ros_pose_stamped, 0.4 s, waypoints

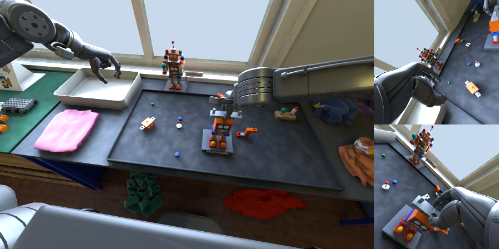R 466 -76 198, -1 2 -100, 100 2 -1, 19, tips 13 23 104, 20 55 105, 5 55 105, -8 35 48, -18 35 43. L 499 321 281, 0 0 -100, -87 50 0, 30, tips 13 -18 104, 20 -60 105, 5 -61 105, -9 -34 55, -18 -33 49. Base. Camera 128 12 553, 61 8 -79, 14 -99 0
right_pose: {position: {x: 0.4664, y: -0.0761, z: 0.1978}, orientation: {x: -0.700, y: -0.715, z: -0.003, w: 0.008}}
right_gripper: {position: 0.0190}
right_thumb: {thumb_x: 0.0129, thumb_y: 0.0233, thumb_z: 0.1043}
right_index: {index_x: 0.0204, index_y: 0.0546, index_z: 0.1050}
right_middle: {middle_x: 0.0050, middle_y: 0.0553, middle_z: 0.1046}
right_ring: {ring_x: -0.0082, ring_y: 0.0355, ring_z: 0.0476}
right_little: {little_x: -0.0182, little_y: 0.0347, little_z: 0.0430}
left_pose: {position: {x: 0.4992, y: 0.3206, z: 0.2809}, orientation: {x: 0.499, y: -0.867, z: 0.002, w: 0.001}}
left_gripper: {position: 0.0300}
left_thumb: {thumb_x: 0.0127, thumb_y: -0.0179, thumb_z: 0.1044}
left_index: {index_x: 0.0200, index_y: -0.0604, index_z: 0.1050}
left_middle: {middle_x: 0.0052, middle_y: -0.0606, middle_z: 0.1049}
left_ring: {ring_x: -0.0087, ring_y: -0.0339, ring_z: 0.0551}
left_little: {little_x: -0.0178, little_y: -0.0333, little_z: 0.0495}
base: {forward: 0.0000, left: 0.0000, turn_left: 0.000}

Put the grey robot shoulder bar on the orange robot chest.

right_pose: {position: {x: 0.4667, y: -0.0762, z: 0.1844}, orientation: {x: -0.700, y: -0.714, z: -0.003, w: 0.008}}
right_gripper: {position: 0.0045}
right_thumb: {thumb_x: 0.0146, thumb_y: 0.0398, thumb_z: 0.0991}
right_index: {index_x: 0.0190, index_y: 0.0454, index_z: 0.1021}
right_middle: {middle_x: 0.0044, middle_y: 0.0483, middle_z: 0.1024}
right_ring: {ring_x: -0.0083, ring_y: 0.0348, ring_z: 0.0484}
right_little: {little_x: -0.0180, little_y: 0.0348, little_z: 0.0429}
left_pose: {position: {x: 0.4993, y: 0.3204, z: 0.2810}, orientation: {x: 0.499, y: -0.867, z: 0.002, w: 0.001}}
left_gripper: {position: 0.0302}
left_thumb: {thumb_x: 0.0128, thumb_y: -0.0179, thumb_z: 0.1044}
left_index: {index_x: 0.0200, index_y: -0.0603, index_z: 0.1050}
left_middle: {middle_x: 0.0052, middle_y: -0.0603, middle_z: 0.1057}
left_little: {little_x: -0.0184, little_y: -0.0332, little_z: 0.0490}
base: {forward: 0.0001, left: 0.0000, turn_left: 0.000}
